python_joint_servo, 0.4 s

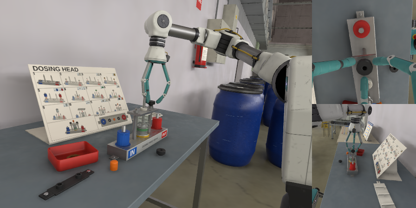R joints 124 40 -103 95 -68 91 87, 527 -108 167, -1 5 -100, -83 56 3, 37, tips 0 -25 199, 22 12 200, -21 13 199. Torso joints 257. Base. Camera 113 584 308, 48 -85 -19, -86 -51 9
arm.servo_j([2.159, 0.695, -1.800, 1.657, -1.181, 1.582, 1.524])
arm.gripper.move(0.037)
arm.move_thumb(0.000, -0.025, 0.199)
arm.move_index(0.022, 0.012, 0.200)
arm.move_middle(-0.021, 0.013, 0.199)
torso.move(0.257)
base.move(0.000, 0.000, 0.000)

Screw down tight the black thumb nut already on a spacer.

arm.servo_j([2.073, 0.701, -1.678, 1.658, -1.246, 1.643, 0.402])
arm.gripper.move(0.038)
arm.move_thumb(0.000, -0.026, 0.200)
arm.move_index(0.022, 0.013, 0.200)
arm.move_middle(-0.022, 0.013, 0.199)
